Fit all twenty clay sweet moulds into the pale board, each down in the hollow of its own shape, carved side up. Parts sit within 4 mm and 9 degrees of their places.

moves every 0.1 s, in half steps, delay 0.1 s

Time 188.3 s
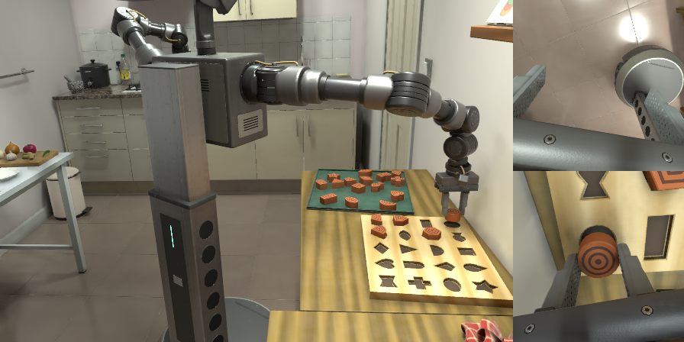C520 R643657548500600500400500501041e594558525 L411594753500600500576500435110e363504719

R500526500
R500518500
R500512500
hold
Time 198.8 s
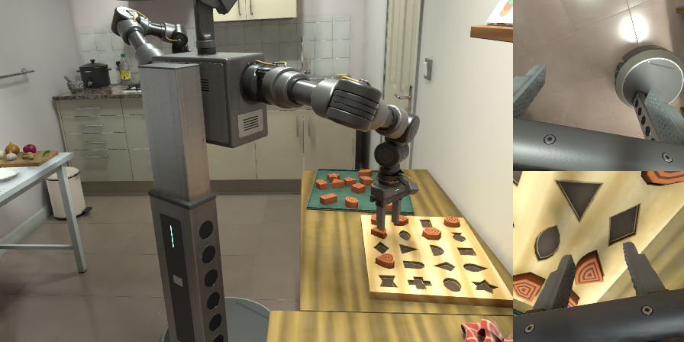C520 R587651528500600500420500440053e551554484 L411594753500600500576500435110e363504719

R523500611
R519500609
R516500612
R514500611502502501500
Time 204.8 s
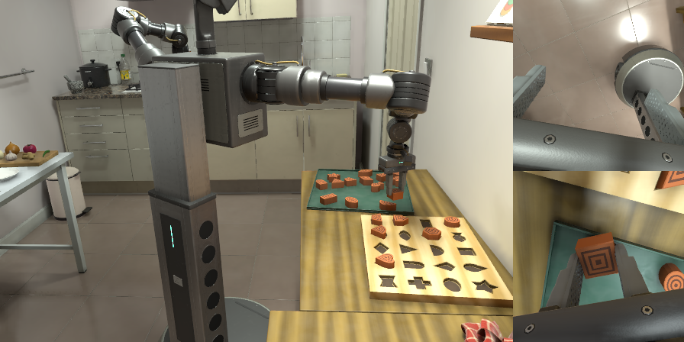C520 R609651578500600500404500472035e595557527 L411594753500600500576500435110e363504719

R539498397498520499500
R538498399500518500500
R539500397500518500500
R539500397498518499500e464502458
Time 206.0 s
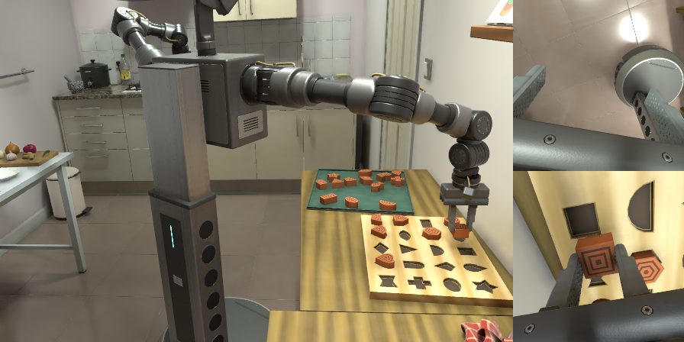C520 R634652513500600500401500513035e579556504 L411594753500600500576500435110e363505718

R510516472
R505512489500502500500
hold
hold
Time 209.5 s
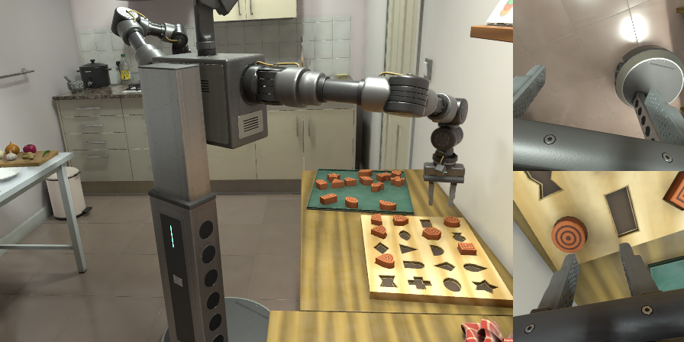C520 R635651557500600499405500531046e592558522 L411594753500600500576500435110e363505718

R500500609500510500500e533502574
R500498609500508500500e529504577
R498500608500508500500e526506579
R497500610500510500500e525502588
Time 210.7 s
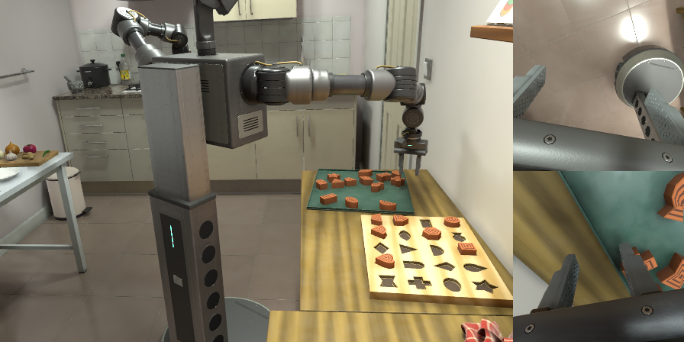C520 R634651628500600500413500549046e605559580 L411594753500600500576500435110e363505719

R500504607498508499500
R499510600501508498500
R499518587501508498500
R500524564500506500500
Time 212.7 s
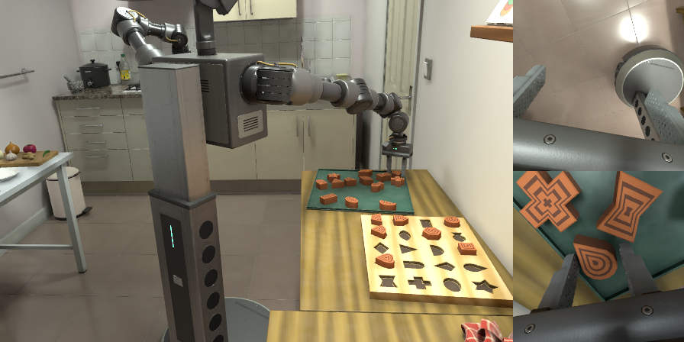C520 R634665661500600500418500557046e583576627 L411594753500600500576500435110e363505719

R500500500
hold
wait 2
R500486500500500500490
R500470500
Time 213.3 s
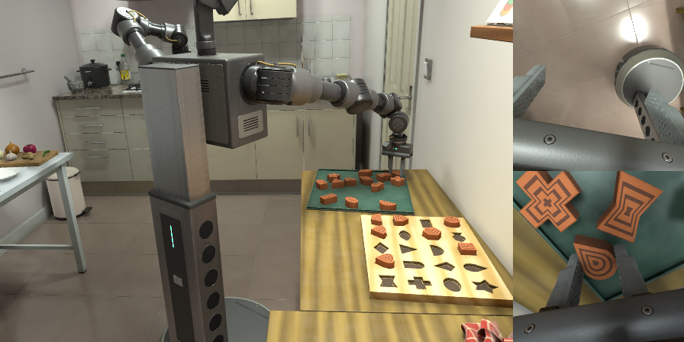C520 R634665661500600500418500557035e583576627 L411594753500600500576500435110e363505719

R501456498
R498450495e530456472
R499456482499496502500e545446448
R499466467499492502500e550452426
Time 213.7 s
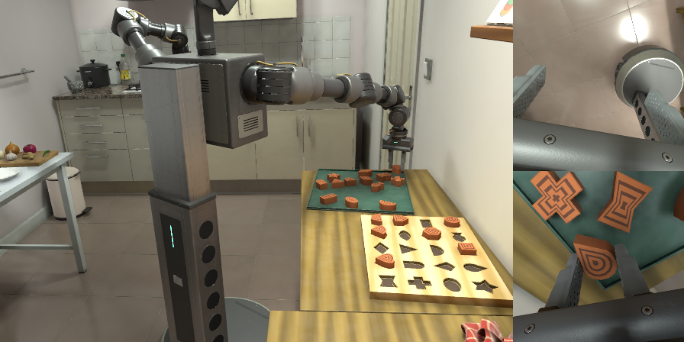C520 R634657661501600500418501557036e587569624 L411594753500600500576500435110e363505719

R498478440500488500490e558468399
R500484421502482501490e556472385
R498490405502478501490
R496496395499476502500
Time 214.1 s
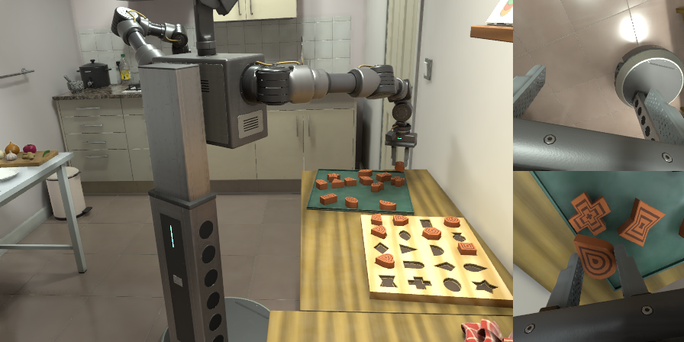C520 R634651650501600500413501549034e599561604 L411594753500600500576500435110e363504719

R497496394499474502500
R496500391499474502500
R497500394500474500500
R498500392500474500500
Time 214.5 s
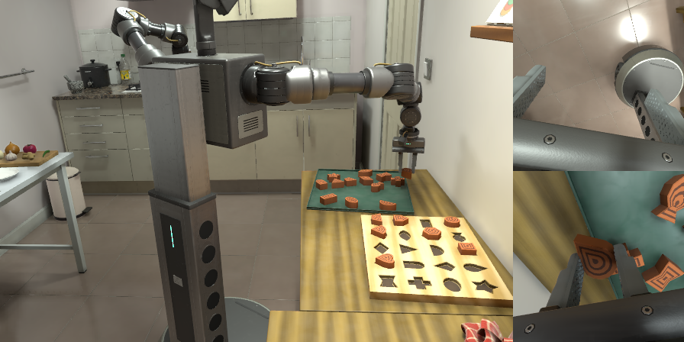C520 R633651627500600500405500532034e605558579 L411594753500600500576500435110e363505718

R499500390500474500500
R499500390500474500500
R498498392499474502500e486488408
R498498392499474502500
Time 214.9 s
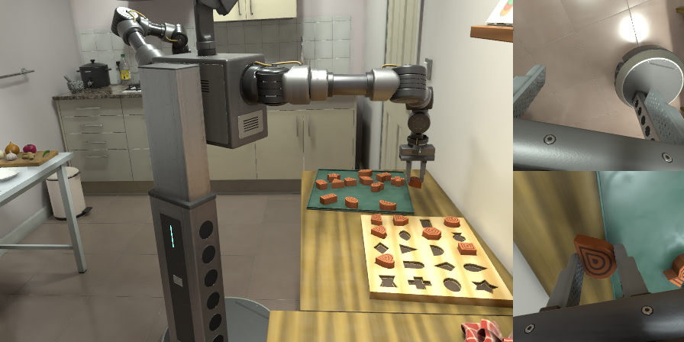C520 R633651604501600500401501513034e604557556 L411594753500600500576500435110e363505718

R498500392500474500500
R498502392500476500500
R500500393498476499500
R498498392498474499500
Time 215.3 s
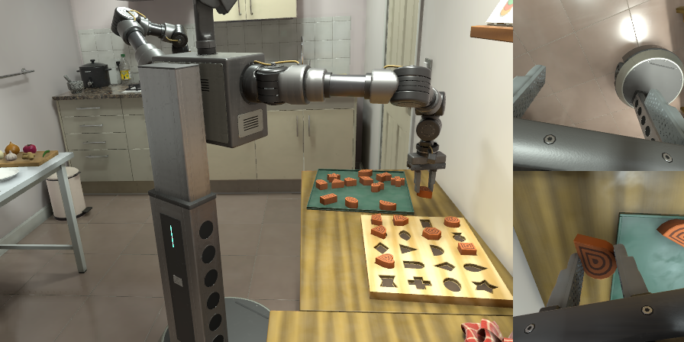C520 R633651581500600501400500494034e599555537 L411594753500600500576500435110e363504719

R497498394500474500500
R498500392500474500500
R498500392500474500500
R498500392500476500500
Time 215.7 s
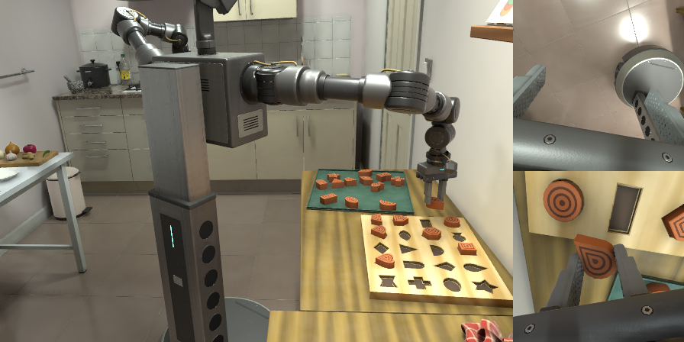C520 R632651558500600500403500475034e591556520 L411594753500600500576500435110e363504719

R498500392498476499500e459510445
R500500393498474499500e459514454
R500498393500474500500e467508457
R498498392500474500500e466502463
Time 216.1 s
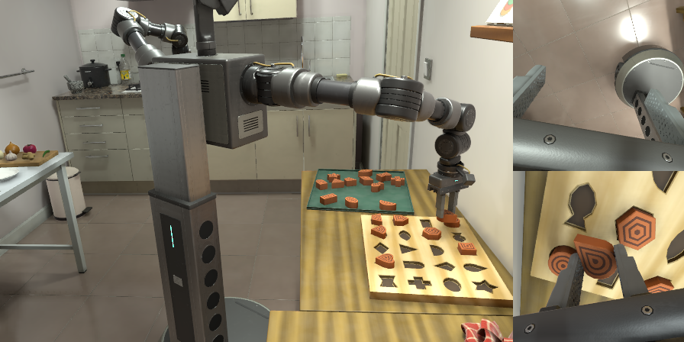C520 R632651534500600500410500457034e583558508 L411594753500600500576500435110e363505718

R498500392498474499500
R499500394500474500500
R499502394500474500500
R499504394498474499500
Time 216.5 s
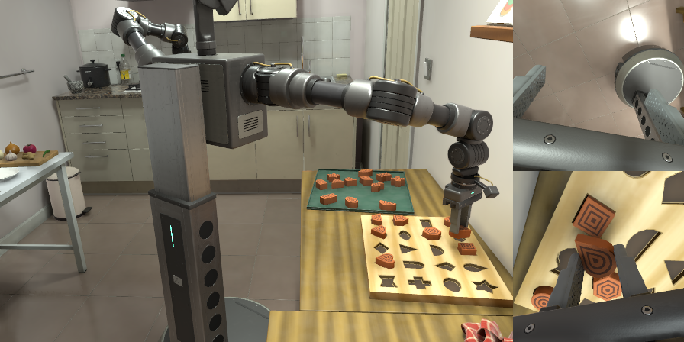C520 R632651511500600501419500441034e576558502 L411594753500600500576500435110e363505718

R499506410498476499500
R498510425498480499500
R499516449498486499500
R500516471500490500500
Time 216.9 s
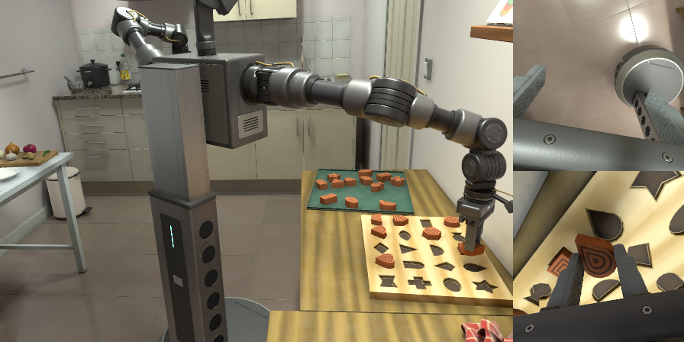C520 R631652491500600500431500428034e576557501 L411594753500600500576500435110e363505719

R501510487
hold
hold
hold
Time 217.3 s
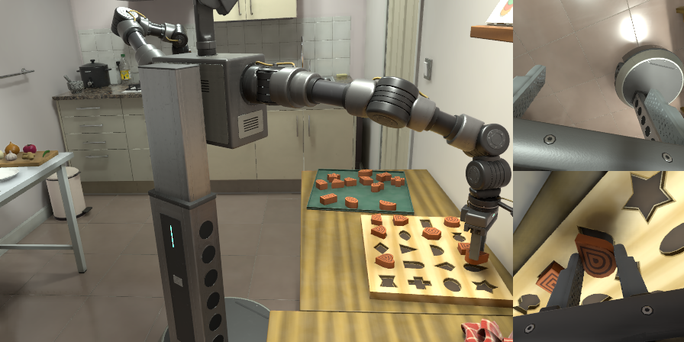C520 R631655487500600500434500425034e577558503 L411594753500600500576500435110e363505718

hold
R498504499496500494500
R498508499493498490500
R500512500497498492500e483508484
R502516501
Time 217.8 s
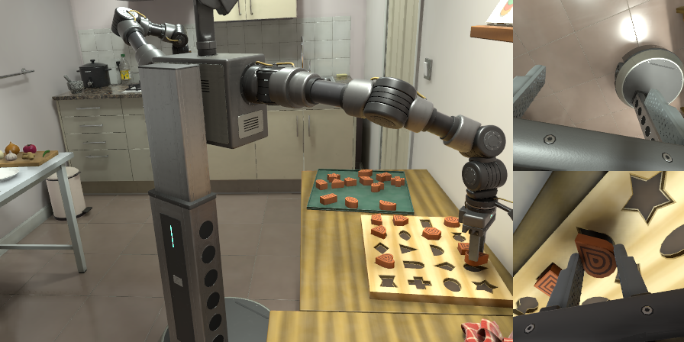C520 R631656487503600498434500425034e575558500 L411594753500600500576500435110e363505719

R500520500
R500520500
R500516500
R500510500
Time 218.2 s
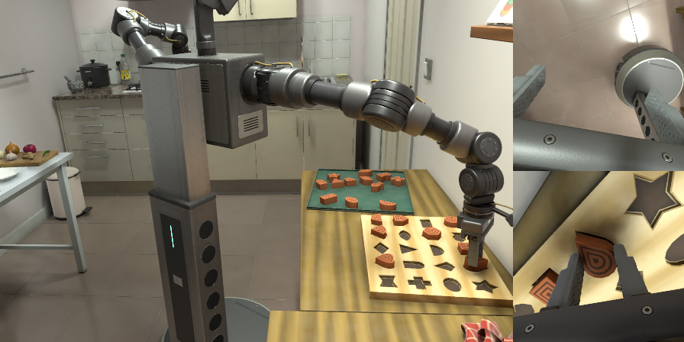C520 R631660487505600498435501424034e575559500 L411594753500600500576500435110e363505719

R500504500
hold
hold
R500500500500500500512
hold
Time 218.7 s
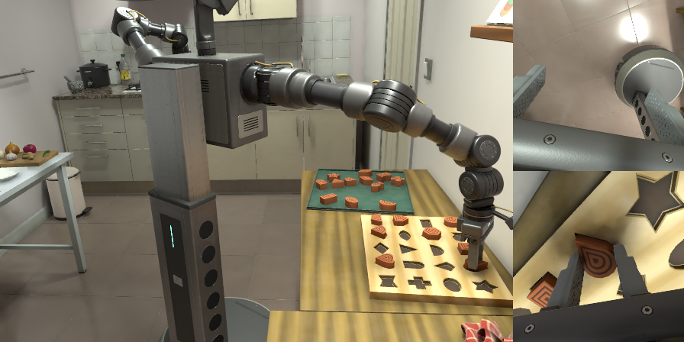C520 R631661487505600498435502424034e576560501 L411594753500600500576500435110e363505719

hold
hold
hold
hold
R498490499
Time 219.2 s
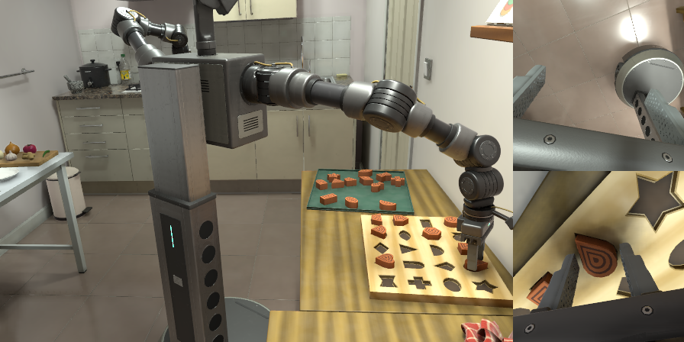C520 R631661487505600498435502424046e576560501 L411594753500600500576500435110e363505719

R498468499
R496458509
R494460524
R487470544
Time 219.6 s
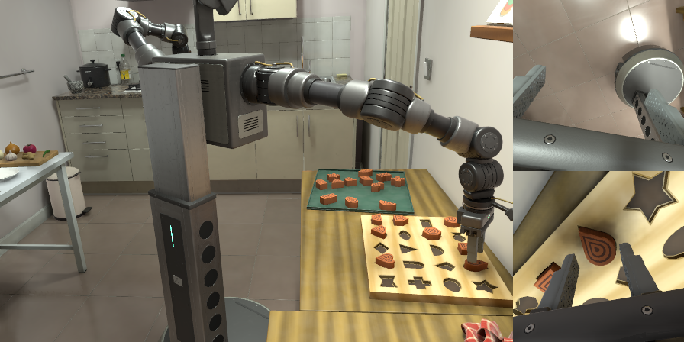C520 R631655488505600498435502424046e573558499 L411594753500600500576500435110e363505719

R482480566
R478488584501500503500e487504490
R474492598501498503500e494508495
R472496602e500504500
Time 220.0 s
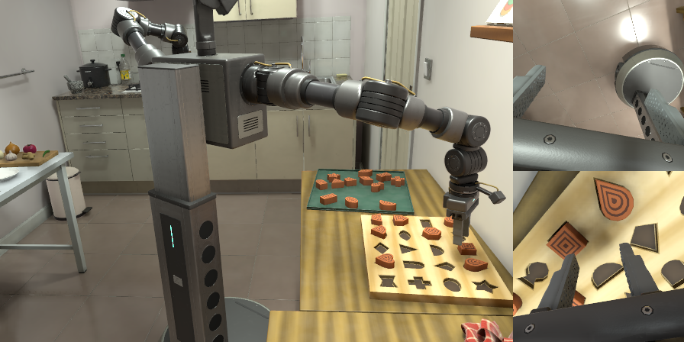C520 R627651504504600498435501424046e569557495 L411594753500600500576500435110e363505719

R472498603e510504507
R472500603503500503500e519504515
R473500606503498503500e525502522
R472502603e534502528
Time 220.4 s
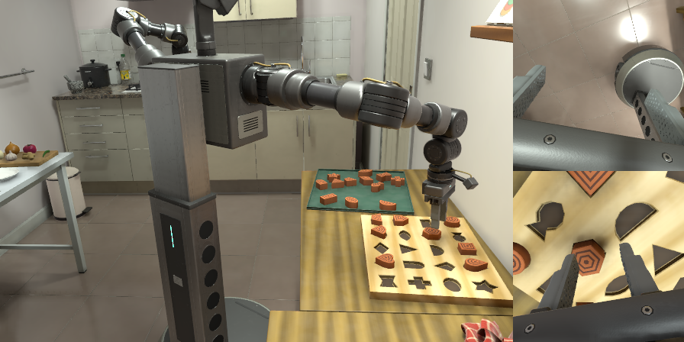C520 R621651526503600498436501424046e571558497 L411594753500600500576500435110e363505718

R472502603
R469500604501500503500
R471498605503498503500
R472500602
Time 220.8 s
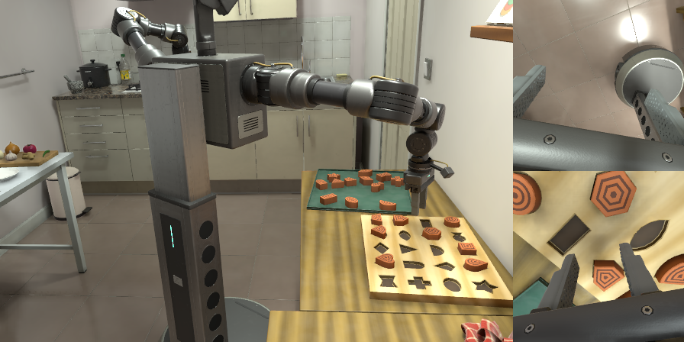C520 R614651548502600498436500423046e578558504 L411594753500600500576500435110e363505718

R472500603
R471502605
R472504603501498503500
R472510597
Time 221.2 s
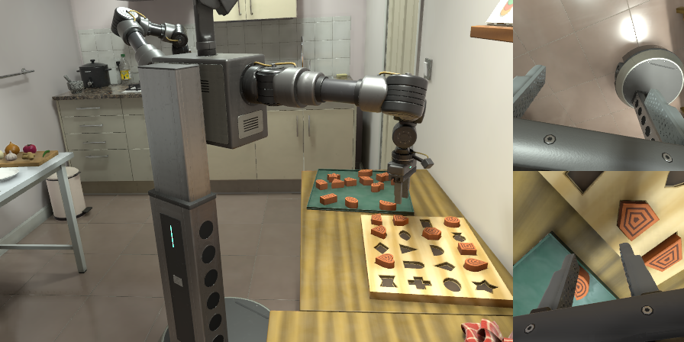C520 R608651570502600499437500422046e589557516 L411594753500600500576500435110e363505718

R477516582
R483522558e529502559
R490530537502500501500e519500541
R496526520e510502522
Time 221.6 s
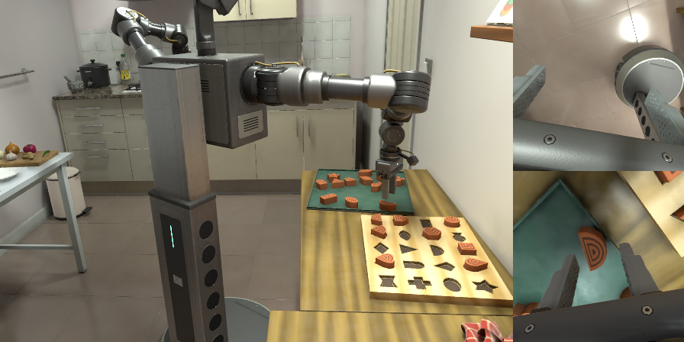C520 R604655586501600499437500422046e598558532 L411594753500600500576500435110e363505718

hold
R500502500
hold
hold
R500514500
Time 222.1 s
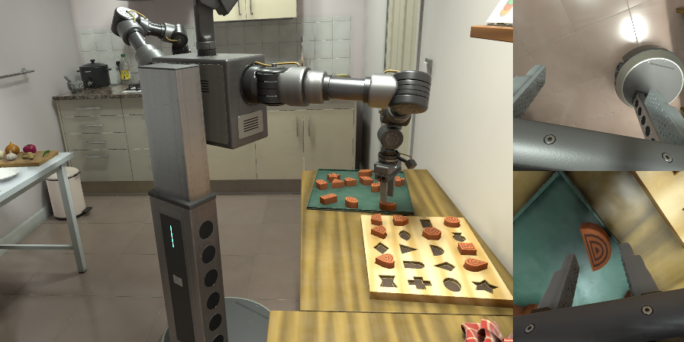C520 R603658588500600500437500422046e599558535 L411594753500600500576500435110e363505718

R500528500
R500532500
R500526500
R500516500
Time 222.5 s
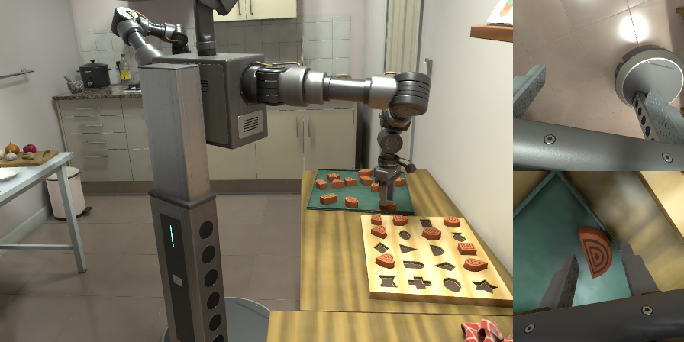C520 R603662588500600500437500422046e599560537 L411594753500600500576500435110e363505718

R500508500
hold
hold
R498500499500498500474
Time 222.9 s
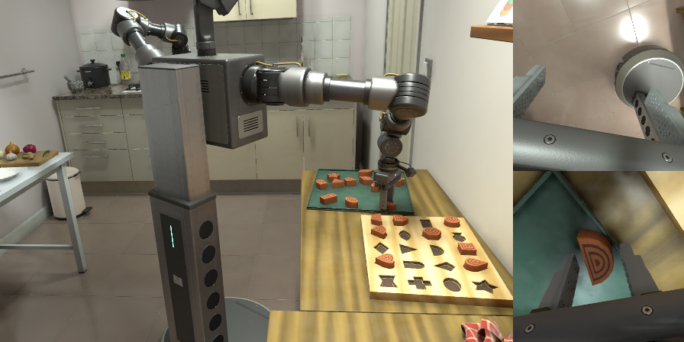C520 R604665588500600500437500422046e600561538 L411594753500600500576500435110e363505718

hold
hold
hold
hold
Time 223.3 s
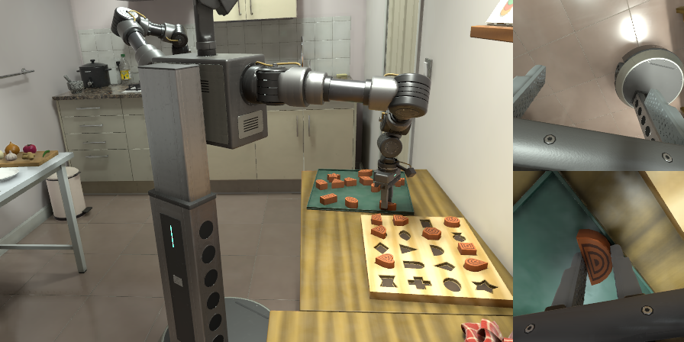C520 R603665588500600500438500421027e600561537 L411594753500600500576500435110e363505718

hold
hold
R500500500500500500490
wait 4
R500486500
R500470500
R500456500
R502450496
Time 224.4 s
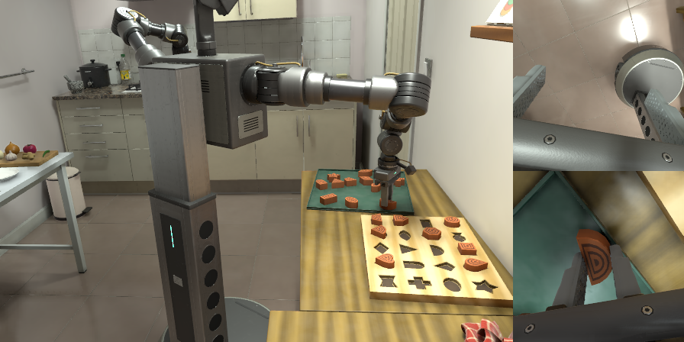C520 R603662588501600500438500421026e599560536 L411594753500600500576500435110e363505718

R501456487499492502500
R503468473499482502500
R508480453500466500500
R514486434500452500500
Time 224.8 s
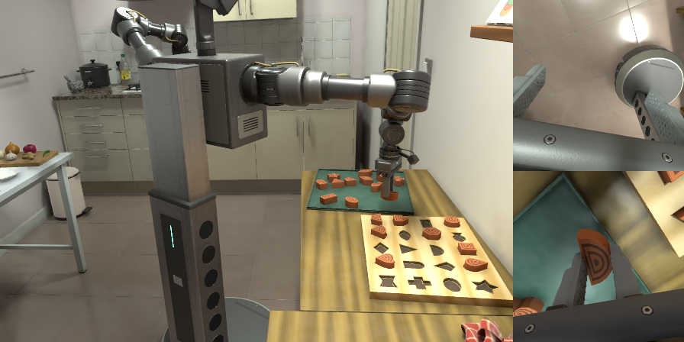C520 R604653585500600500443500418026e597557531 L411594753500600500576500435110e363505718

R515492421500440500500
R515494412500434500500
R516498411500432500500
R515500412500432500500
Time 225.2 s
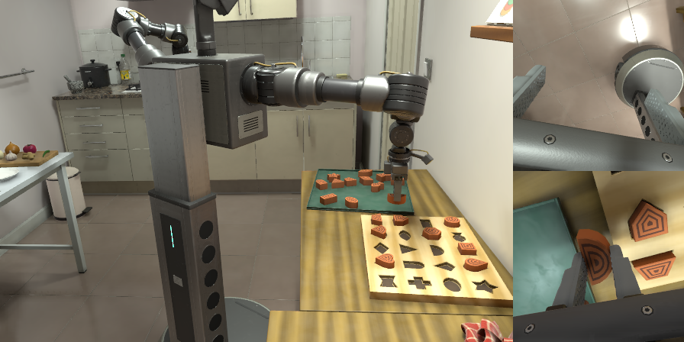C520 R607651569500600500482500402026e589557517 L411594753500600500576500435110e363505718

R516500411500430500500
R516500411500430500500e451504448
R517500413500430500500e456508456
R516500411501430498500
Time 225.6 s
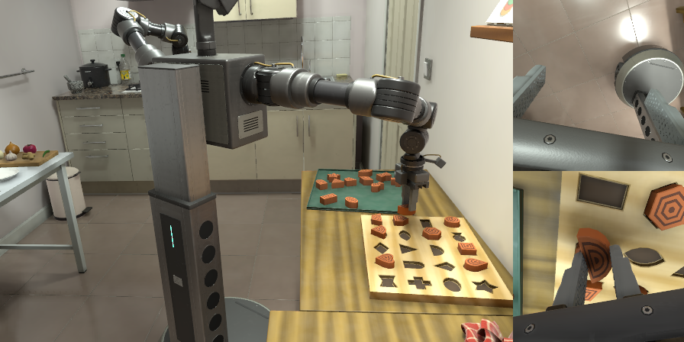C520 R610651550499600500532500405026e579558504 L411594753500600500576500435110e363505718

R516500411499430497500
R515500412498430499500
R515500412498432499500
R516502415500432500500e476496481
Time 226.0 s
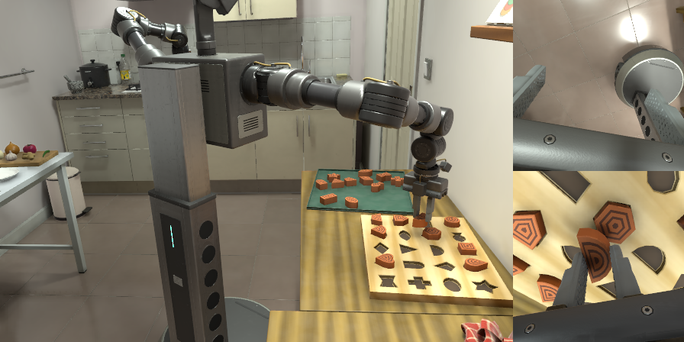C520 R614651531500600500575500433026e570558496 L411594753500600500576500435110e363505719

R514508423500436500500e484500486
R512512438500446500500
R507516459498462499500
R503518477498476499500
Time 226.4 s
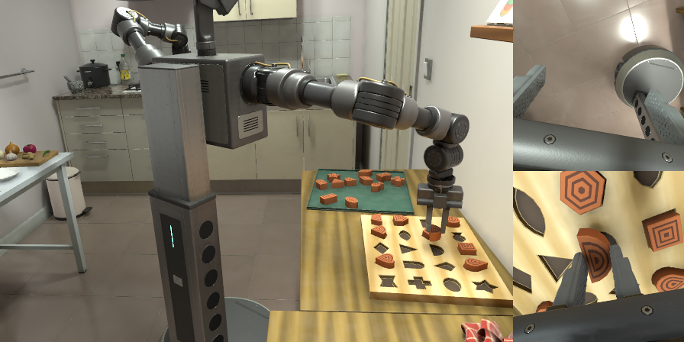C520 R617652514500600501596501473026e566557493 L411594753500600500576500435110e363505718

R501512492500488500500
hold
hold
hold
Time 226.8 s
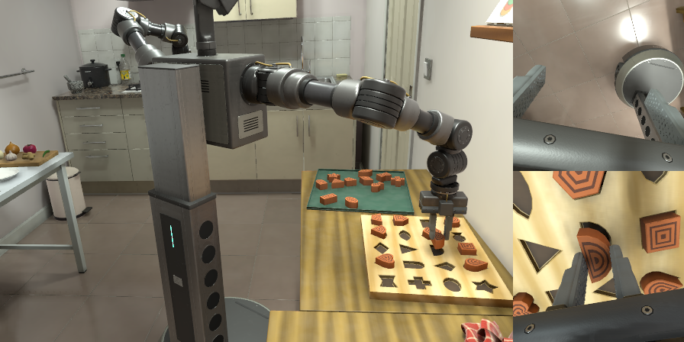C520 R617655511500600500599500484026e567556494 L411594753500600500576500435110e363505718

R498512499
R498524499
R500526500
R501520498
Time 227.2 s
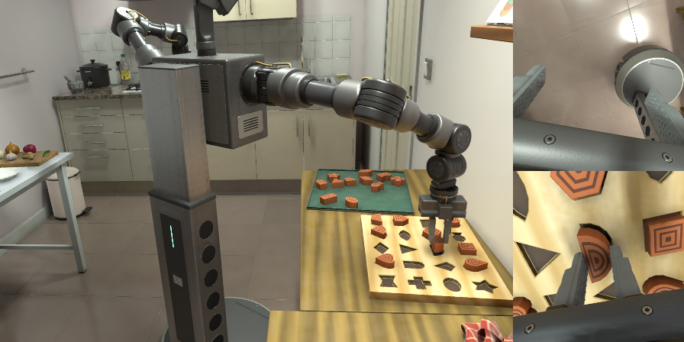C520 R617658511500600500599500484026e568557494 L411594753500600500576500435110e363505718

R501516498
R500510500
R499504502
hold
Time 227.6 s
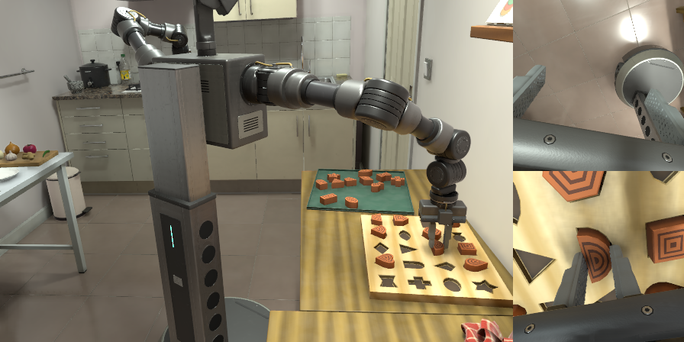C520 R617662511500600500599500483026e569557495 L411594753500600500576500435110e363505718

hold
hold
R500500500500500500511
hold
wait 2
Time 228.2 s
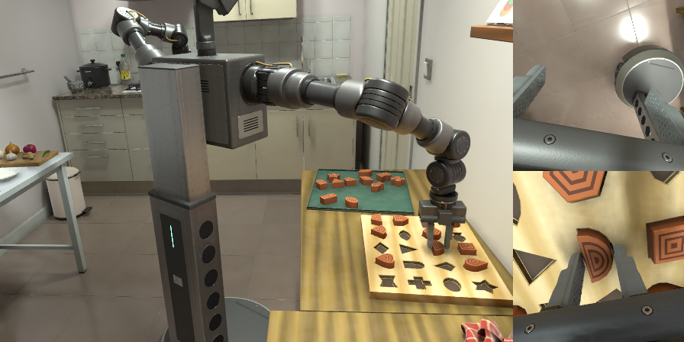C520 R617662511500600500599500483037e569557495 L411594753500600500576500435110e363505718

R498488499
R498468499
R499458508500502500500e485498489
R498460525500504500500e490502493
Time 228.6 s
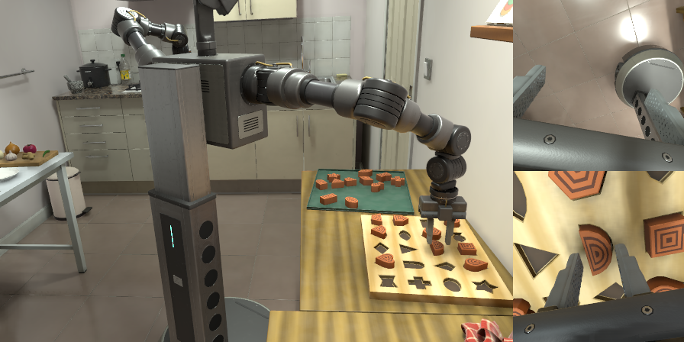C520 R617657511500600500599500483037e568557494 L411594753500600500576500435110e363505718

R497470547500508500509
R494478572500514500500
R493488591500516500500
R490492605500520500500
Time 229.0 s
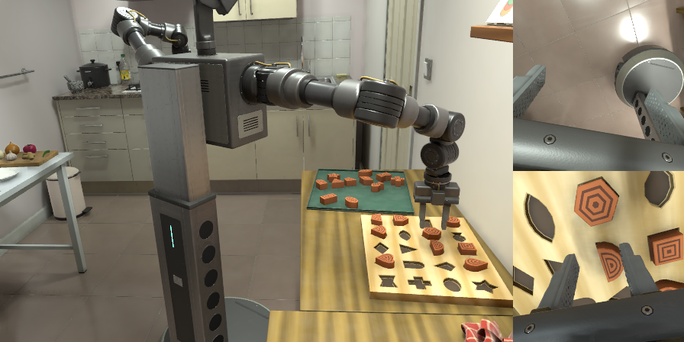C520 R616651523500600500597500476046e568557494 L411594753500600500576500435110e363505719

R491496610500520500500
R489498613500520500500
R487500612500522500500
R489500613502522501500
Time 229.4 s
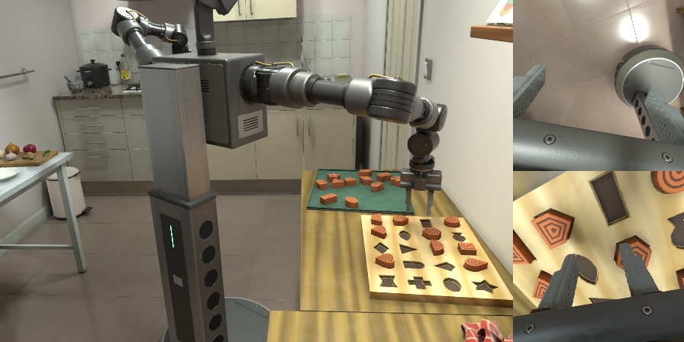C520 R614651547501600500592499462046e577557502 L411594753500600500576500435110e363505719

R488500611502520501500
R488500611500520500500
R488500611500522500500
R491500610500522500500
